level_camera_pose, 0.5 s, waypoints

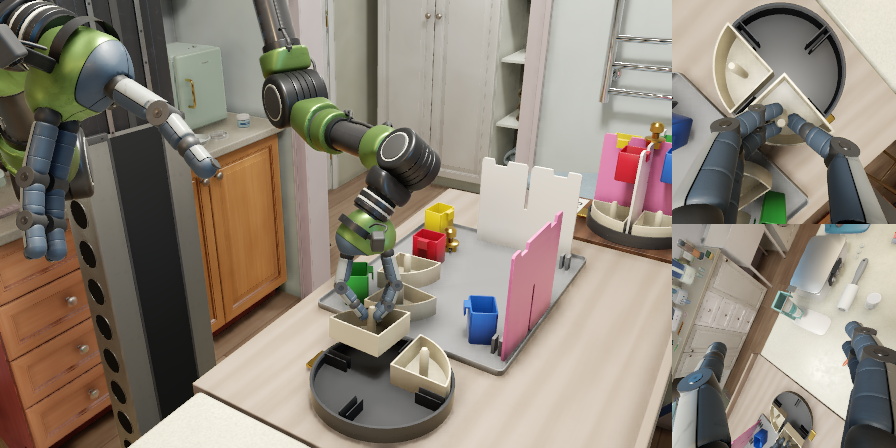R -171 186 441, 36 73 -59, -90 44 -1, 126, tips 0 -75 146, 12 74 147, -12 74 147. L 39 525 801, 4 94 -34, -99 0 -10, 4, tips 0 11 145, 12 -10 146, -12 -9 147. Base. Camera 629, -1 43 90, 100 3 0
R457546360536573441410544499126t500500500i500500500m500500500 L510631450504594466401500490004t500500500i500500500m500500500 B500500500

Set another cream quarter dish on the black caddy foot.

L509632450504594467400501492000t500496499i500504499m500504499
